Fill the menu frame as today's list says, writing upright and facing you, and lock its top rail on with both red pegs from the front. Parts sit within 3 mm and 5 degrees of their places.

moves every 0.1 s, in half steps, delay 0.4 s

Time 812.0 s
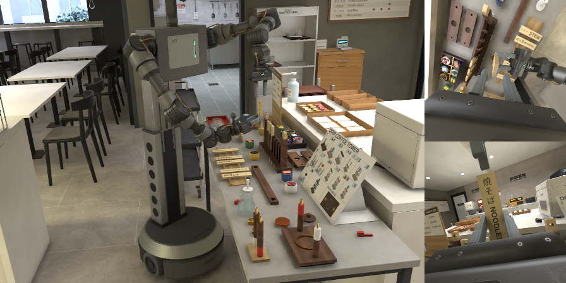C520 R562650740590467528530500404035e455632708 L561623740500600500404500471034e579533794

L500560500502500500500
L500550498
L500530500
hold
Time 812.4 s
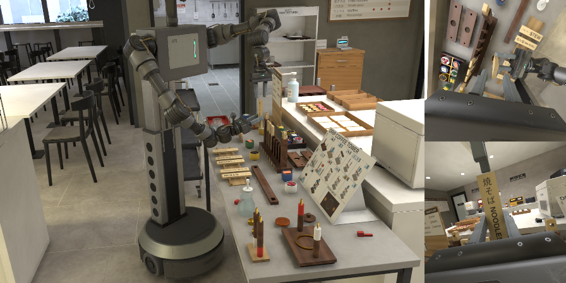C520 R562650741590467528530500404035e455632708 L561627740500600500404500471034e580534794

hold
L498500500500500500466
hold
hold
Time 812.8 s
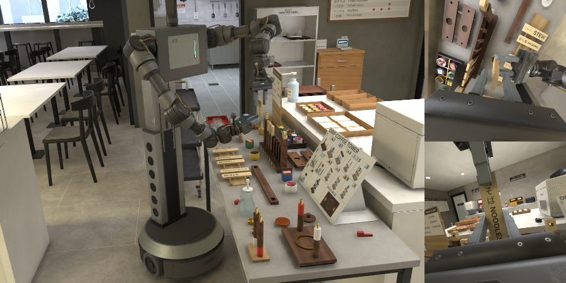C520 R562651740590467528530500404035e455632708 L561635740500600501404500471034e580541791

hold
hold
hold
R500500500500500500513
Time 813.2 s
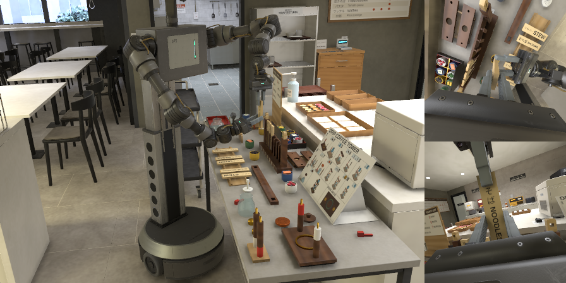C520 R562651740590467528530500404035e455632708 L561635740500600501404501471009e580541791

R500500500
hold
hold
hold
hold
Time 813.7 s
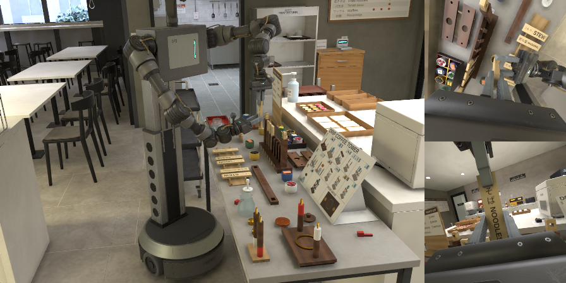C520 R562651740590467528529500404035e455632708 L561635740500600501404501471008e580541791

hold
hold
R496500500 L504500502
R474500493 L522500507
R451504481498500504500 L543500516500502500500
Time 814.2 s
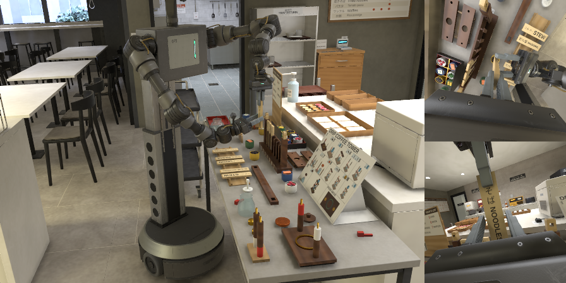C520 R562651740590467528529500404048e455632708 L561635740500600501404500471008e580541791

R446522463495502516500 L562502533498510500500
R451542447494502530500 L574504548498520500500
R459554444492502538500e464458412 L577508556500524500500
R465556444490502540500e472452420 L571516556500522500500
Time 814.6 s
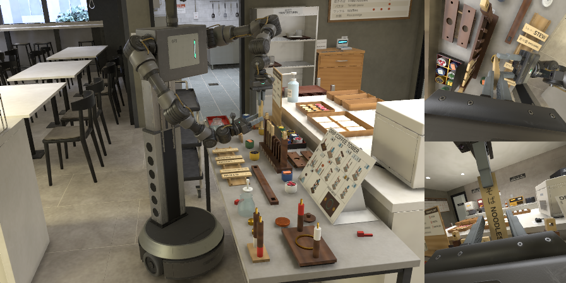C520 R560651740590467528529500404048e453632706 L562635740500600501404500471008e581541792

R469554446490504540500e475452431 L544542536500514500500
R469554446492504540500e477454439 L517566515500506500500
R467552446492502540500 L502566500
R467552446492502540500 L498548498
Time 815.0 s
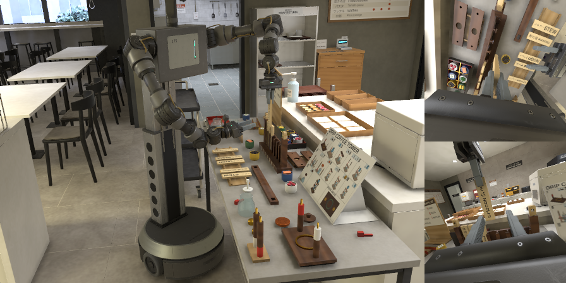C520 R550658731595484527528502404048e445627689 L576636749500600500402500482008e586541803

R466548454492502540500 L498522498
R466544458490504540500
R468538462490504540500e484460465
R468534466492504540500
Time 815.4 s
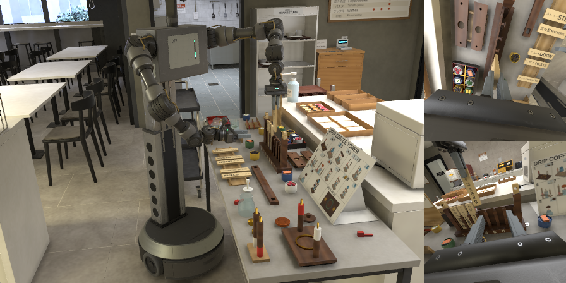C520 R543669720596513525525503403048e440617676 L582647754500600500401500488008e588548807

R468532466492502540500 L500500500
R470532468492502540500
R472534469492504542500
R473532473492504542500
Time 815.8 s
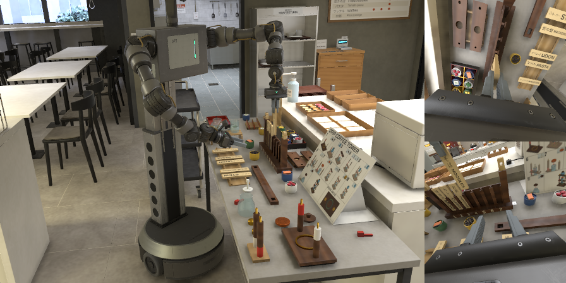C520 R536678711589541521521503402048e437608668 L582650754500600500401500488008e588550806

R471530471490502542500
R472530469490502540500
R472530467492504540500
R470532466492504542500
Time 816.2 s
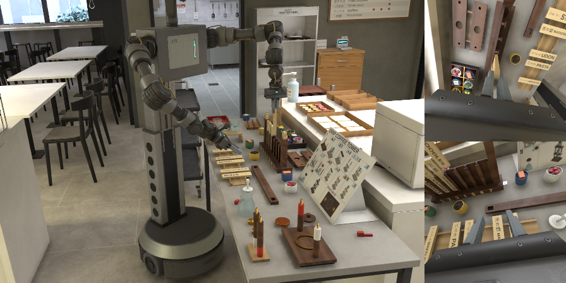C520 R530685704575565516518503402048e439599664 L582650754500600500401500488008e588550806

R471538471492504540500
R475542473492502536500
R483546485495502522500
R492544494
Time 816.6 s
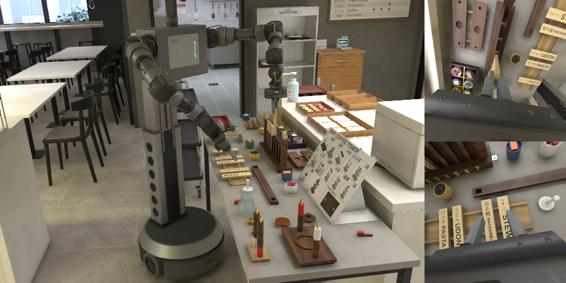C520 R524692698554584510515502401048e447592664 L582650754500600500401500488008e588550806

R496530500498500502500
R500510500
hold
hold
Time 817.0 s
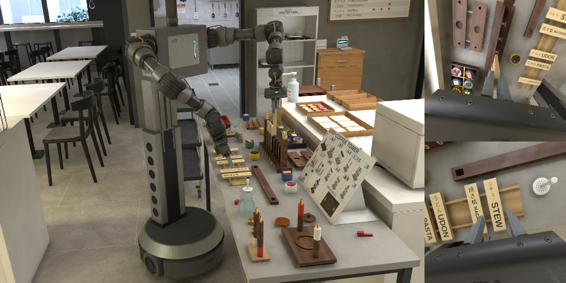C520 R520700692534594505513500401048e455591668 L582650754500600500401500488008e588550806

hold
R504512500 L500516500
R508526500 L500534500
R512536503 L500546500e499524490
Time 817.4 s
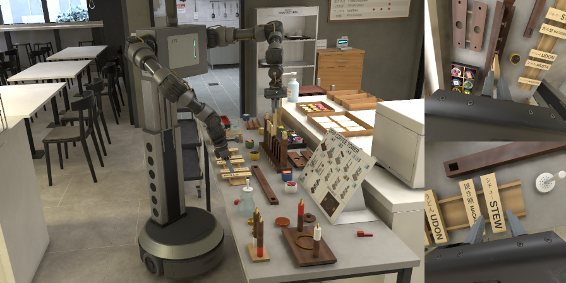C520 R519704692533594504513500401048e456594670 L582650754500600500401500488008e588550806

R514538501 L502552500
R512534503 L500572500
R508524500500500500460e499526518 L500586500
R504512502500498500460e495518512 L500584502
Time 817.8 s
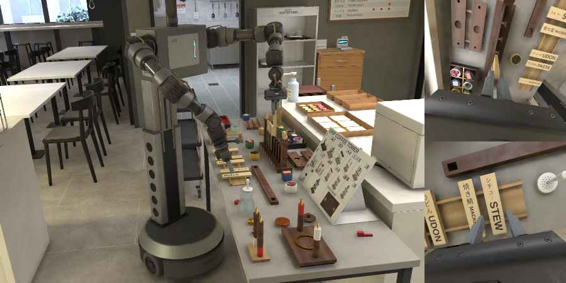C520 R520707692533594504513500401048e457597673 L582655754500600500401500488008e588553805

R500504500500500500460 L500572502
R500500500500500500490 L500546500
R500500500500500500490 L498526500500500500518e496526496
R500500500500500500490 L500510500e500518504
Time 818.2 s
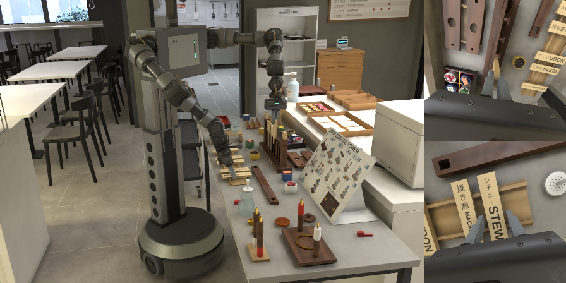C520 R523713693533594504513500401044e458602676 L582668754500600500401500488008e587561802

Le500506500
hold
hold
L498500500
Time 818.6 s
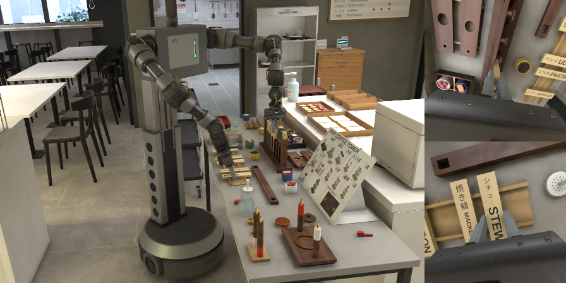C520 R523713693533594504513500401035e458603677 L582679754500600500401500488012e585569800

hold
hold
hold
hold
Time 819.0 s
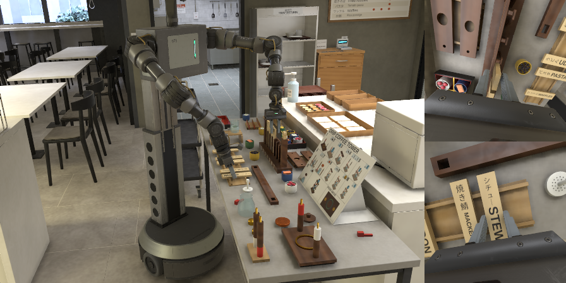C520 R523713693533594504513500401035e458603677 L583679754500600500401500488026e585570800

R500474500 L500476500
R504448506500500496500 L498450500500500500508
R524446533501500484500 L494422498
R543462568503500472500 L484408499500498500500
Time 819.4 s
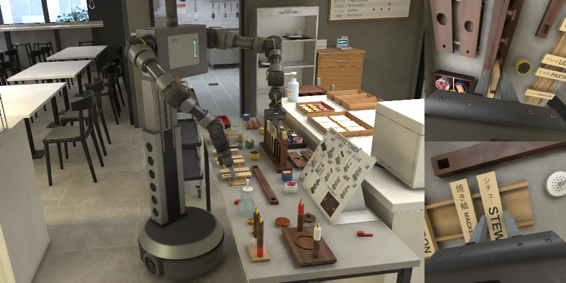C520 R523713693533594504513500401035e458603677 L582679754500600500401500488026e585570800

R556474585504500462500 L470402494500494500500
R560474579504500458500 L454408490500490500500
R559468569506498458500 L447410479502490500500
R557460561506498458500 L447412473502490500500
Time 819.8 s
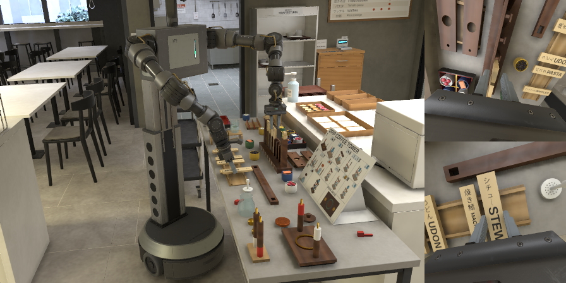C520 R525706695537593504513499401035e456599673 L582671754500600500401500488026e587564802

R553452551506496458500 L448414467502490500500
R552446549506496458500e495522514 L452414466500488500500
R552440543506496456500e499522514 L458416464500488500500e478438467
R552436543508496458500 L466422466500490500500e470426468
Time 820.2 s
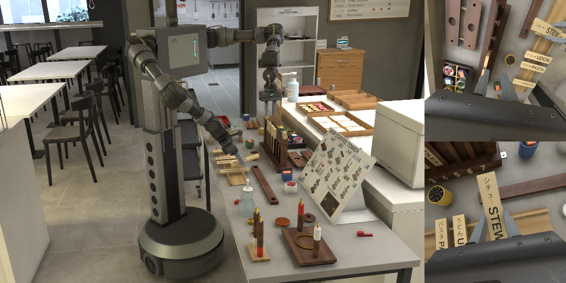C520 R538699712562578508514499401035e454606676 L573649751500600500402500482034e586549802

R546436538508494458500 L477440473500492500500e473438477
R546434536508494458500 L485454479500494500500
R538438536508494458500 L493476490
R536438534508496460500
